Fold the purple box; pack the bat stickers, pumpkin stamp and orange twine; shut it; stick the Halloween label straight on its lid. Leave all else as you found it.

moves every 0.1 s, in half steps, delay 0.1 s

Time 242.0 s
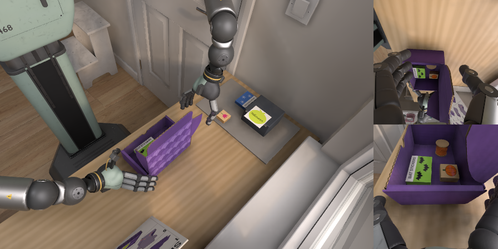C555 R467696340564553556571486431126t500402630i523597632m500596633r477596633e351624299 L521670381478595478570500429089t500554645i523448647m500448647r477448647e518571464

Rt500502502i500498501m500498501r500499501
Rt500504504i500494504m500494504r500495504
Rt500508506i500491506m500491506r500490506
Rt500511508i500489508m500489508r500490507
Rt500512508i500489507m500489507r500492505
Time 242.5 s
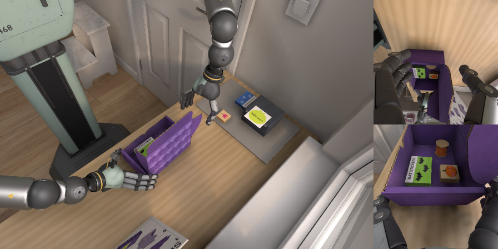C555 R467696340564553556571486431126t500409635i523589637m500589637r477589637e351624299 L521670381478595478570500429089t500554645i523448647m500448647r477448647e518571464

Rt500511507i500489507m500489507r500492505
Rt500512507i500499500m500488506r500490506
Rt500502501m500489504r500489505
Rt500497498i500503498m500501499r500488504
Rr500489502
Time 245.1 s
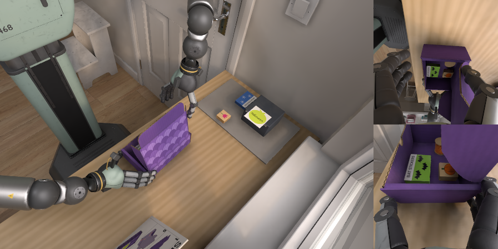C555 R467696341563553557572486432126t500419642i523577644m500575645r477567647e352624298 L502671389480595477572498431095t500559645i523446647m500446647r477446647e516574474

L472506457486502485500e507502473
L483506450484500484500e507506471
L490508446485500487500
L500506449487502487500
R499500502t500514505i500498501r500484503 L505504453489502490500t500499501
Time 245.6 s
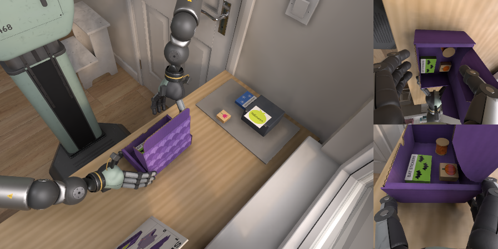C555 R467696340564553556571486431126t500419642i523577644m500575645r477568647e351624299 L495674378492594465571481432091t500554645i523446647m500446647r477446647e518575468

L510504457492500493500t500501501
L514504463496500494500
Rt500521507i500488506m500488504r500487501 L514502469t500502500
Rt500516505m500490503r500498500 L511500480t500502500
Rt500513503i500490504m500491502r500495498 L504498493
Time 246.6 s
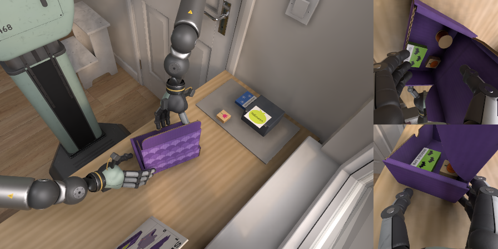C555 R467696340564553556571486431095t500447650i523564650m500560649r477550648e352624299 L499675365497592460569473433092t500555645i523446647m500446647r477446647e519577460

Ri500504496r500515499
Rt500486496r500515499
R497498501i500502499r500507499
R497498501t500496499 L497498501
R497498501
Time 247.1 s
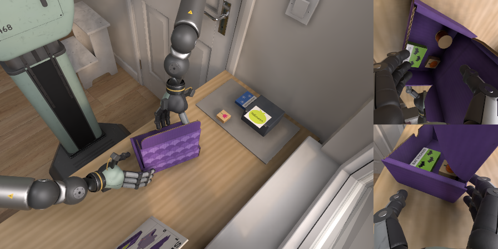C555 R467696340564553556571486431110t500436645i523565646m500564647r477563647e352624299 L499675365497592460569473433092t500555645i523446647m500446647r477446647e519577460

Rt500499500i500499500
hold
hold
L497498501
L489496520501500503500
L481492546504500506500
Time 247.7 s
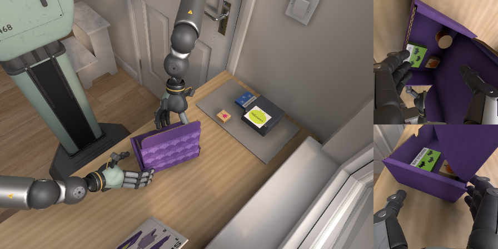C555 R467696340564553556571486431112t500434645i523564646m500564646r477564647e351624299 L499675366497592460569473433092t500555645i523446647m500446647r477446647e519577460

L483486566510500509500
L491480573512500514500
L507476570514500515500
L521472564515502513500
L520478542510502509500
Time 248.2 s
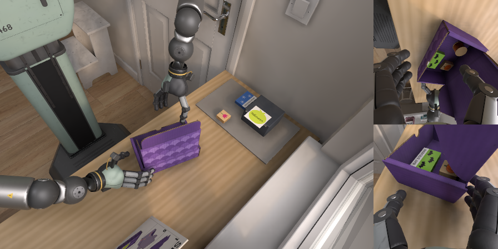C555 R467696341564553556571486431112t500434645i523564646m500564646r477564647e351624299 L498671383487594469571487431092t500555645i523446647m500446647r477446647e517575473

L507490517
L499498504502500501500
hold
hold
R495498503501504498500t500498500i500503500m500503500r500503500
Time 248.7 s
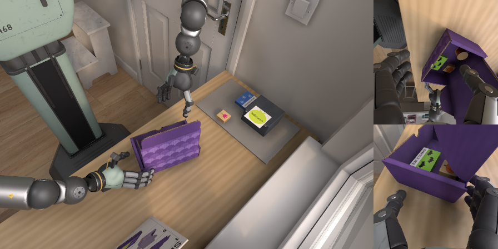C555 R467696340564553556571486431112t500434645i523564646m500564646r477564647e351624299 L500669387484595472571491430092t500555645i523446647m500446647r477446647e515574477

R490498505503512497500t500499500i500501500m500501500r500501500
R488498505504518495500t500496500i500504500m500503500r500503500
R488498505504520495500t500498500i500500501m500499500r500499500
R489498507504518495500t500497500i500503500m500503500r500503500
R490498505504518495500t500498500i500499500m500501500r500501500
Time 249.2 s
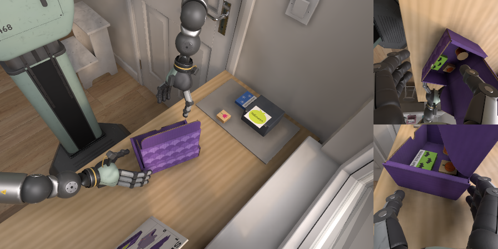C555 R465696342572549548561486422118t500431645i523567647m500566646r477566647e345627301 L500669387484595472571491430092t500555645i523446647m500446647r477446647e515574477

R489500507504518495500t500498500i500503500m500504500r500504500
R487500506504518495500t500498500i500501500m500501500r500501500
R487498506504518495500t500498500i500504500m500503500r500503500
R490498505504518495500t500498500i500501500m500501500r500501500
R494498506504518495500t500498500i500503500m500503500r500503500 L513498498502508501500
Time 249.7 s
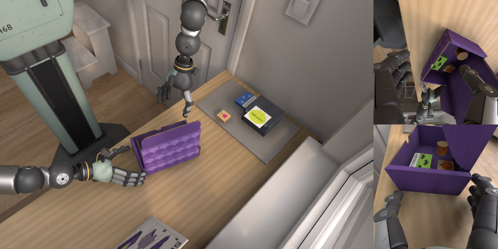C555 R463696343582544537547487413125t500428645i523570646m500570646r477571646e336632304 L500669387484595472571491430092t500555645i523446647m500446647r477446647e515574477

R496500507504516495500t500498500i500499500m500500501r500499500 L537500495502522501500
R498500506501510496500t500498500i500503500m500503500r500503500 L551502493504530501500e511486466
R499500508i500500501m500499500r500500501 L552502494504532501500e509484452
R502498507t500498499i500504499m500503499r500504499 L549502493503532503500
R504500508t500499500i500501500m500501500r500500501 L548502495503530503500
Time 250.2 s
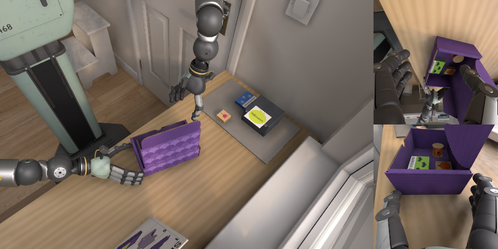C555 R463696344586542530538487408126t500425645i523573647m500572646r477573647e332635308 L511669386477595479554494416092t500555645i523446647m500446647r477446647e517572470

R508498509t500497499i500504499m500504499r500503499 L542500488504524501500
R511500510t500498499i500499500m500499500r500499500 L530502478504514501500
R517500512t500497499i500502499m500502499r500502499e523504499 L522504471506506502500
R522500511t500494497i500505497m500505497r500506497 L517504468506502500500
R515500507t500491494i500510494m500510494r500510494 L509502478
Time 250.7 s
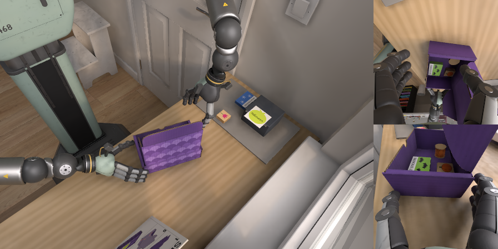C555 R466697347586541530538487408126t500421643i523575646m500575646r477575646e335636309 L521671380472595487540499408092t500555645i523446647m500446647r477446647e519570457

Rt500487491i500511493m500512493r500511493
Rt500488491i500510493m500511493r500510493 L497498501
Rt500509505i500496503m500498502r500495503
Rt500517508i500489507m500491506r500488507 L497498501500500500500
Rt500511507m500488507
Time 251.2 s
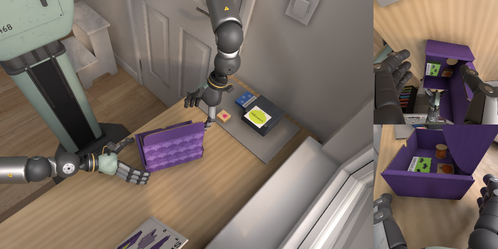C555 R468697348586541530538487408126t500414638i523584640m500585640r477584641e337637309 L521671379472595488540500408092t500555645i523446647m500446647r477446647e519570452

Rt500507505i500489504m500488505r500489504
Rt500505503i500490502m500488503r500490502
Rt500508502i500489501m500490502r500489501
Rt500510501i500490500m500490501r500490500
Rt500508500i500496500m500495500r500497500
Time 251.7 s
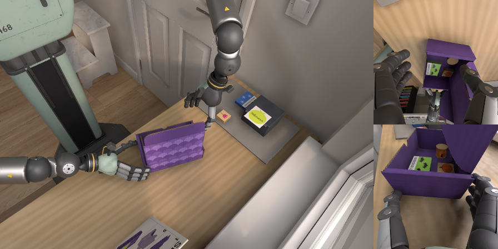C555 R468697347586541530538487408123t500427645i523566647m500568647r477565647e337637309 L521671379472595488540500408092t500555645i523446647m500446647r477446647e519570452

Rt500507500i500502500m500496500r500497500
Rt500502500m500497500
Rt500503500
Rt500503500
Rt500502500i500499500r500500499
Rt500514503i500492502m500493501r500494501
Rt500525502i500485502m500487501r500487501
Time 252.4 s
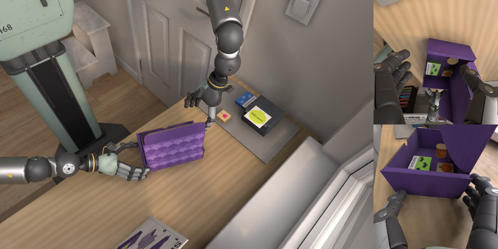C555 R468697347586541530538487408108t500435645i523567647m500561647r477561647e337637309 L521671379472595488540500408092t500555645i523446647m500446647r477446647e519570452

Rt500530501i500484502m500484501r500485501
Rt500521500i500489501m500489501r500490501
Rt500508499i500494499m500498500r500498500
Rt500496499i500498499m500500499r500500499
Rt500481498i500505498m500508499r500508499
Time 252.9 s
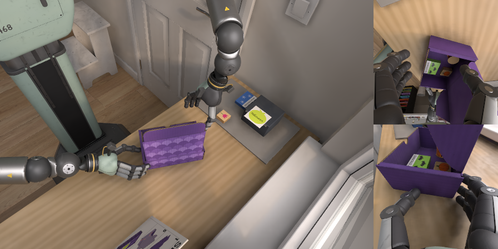C555 R468697347586541530538487408068t500461647i523551649m500547648r477547648e337637309 L521671379472595488540500408092t500555645i523446647m500446647r477446647e519570452

Rt500479498i500510498m500511499r500511499
Rt500481498i500510499m500512499r500513499
Rm500508499r500508499
hold
hold
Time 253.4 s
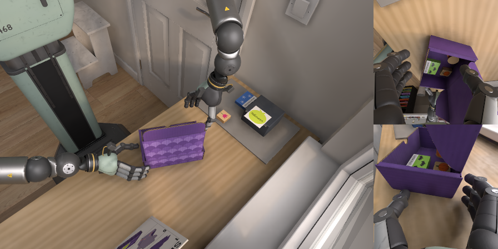C555 R468697347586541530538487408101t500440645i523560647m500559647r477559647e337637309 L521671379472595488540500408092t500555645i523446647m500446647r477446647e519570452

hold
hold
Rt500498500i500502500m500502500r500501500 L516496503500512500500t500498500i500501500m500502500r500502500
Rt500495500i500505500m500505500r500505500 L536494505499524502500t500497500m500501500r500501500
R497498501499502502500t500493500i500507500m500507500r500507500 L539494502499526502500t500486500i500506500m500507500r500506500
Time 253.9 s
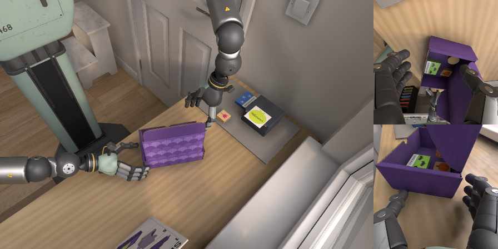C555 R468697348586541530538487408105t500437645i523561647m500561647r477561647e337637309 L523671379472595489536500407092t500555645i523446647m500446647r477446647e519570451

R496498505499504502500 L534496500499522502500t500498500i500501500m500502500r500502500
R494496506499506502500 L522496497495504509500t500498500i500503500m500504500r500504500
R494496506499506504500 L509498492491486516500i500504500m500504500r500504500
R496496507499506502500 L503502490489476520500t500500499i500503500
R496498507499506502500 L500502487491476520500t500498500i500504500m500504500r500504500
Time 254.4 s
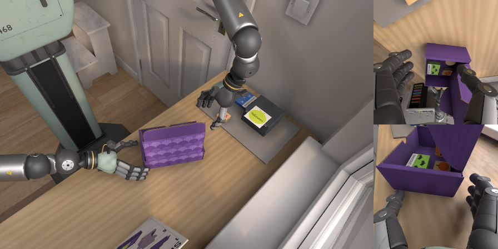C555 R467696348586544526535487407119t500431645i523568647m500568646r477568647e336637309 L531670378464592488528499404081t500550646i523450647m500451647r477451647e519571445

R494500504499504502500 L499502485491476520500t500497500i500504500m500505500r500504500
R494498504499504502500 L497500482489476520500t500497500r500504500
R494498504499506504500 L497502484489476522500i500504500m500505500r500504500
R496496507 L498502487489476522500t500496500i500504500m500505500r500505500
R496496507499504502500 L498502487489476520500i500504500m500505500r500505500
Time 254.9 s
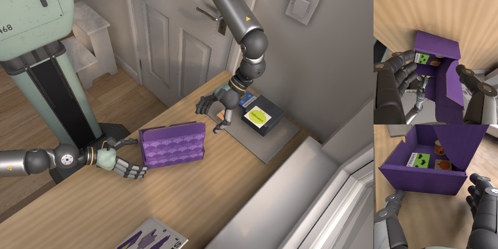C555 R466696350586546522530487406120t500430645i523568647m500568646r477568647e335638311 L531671374451582471549498413073t500547645i523455647m500457647r477457647e519578448

R494498506499506502500t500499500i500501500m500501500r500502500 L497500489490478518500i500504500r500504500
R494498506499506502500t500497500i500503500m500503500r500503500 L496500492494486511500t500496500i500505500r500503500
R494498506499506502500t500499500i500501500m500501500r500501500 L497498497t500496500
R494498504497504501500t500496500i500504500m500504500r500503500 Lt500496500
R494498504497504501500t500499500i500501500m500501500r500501500 Lt500497499i500502499m500502499r500502499
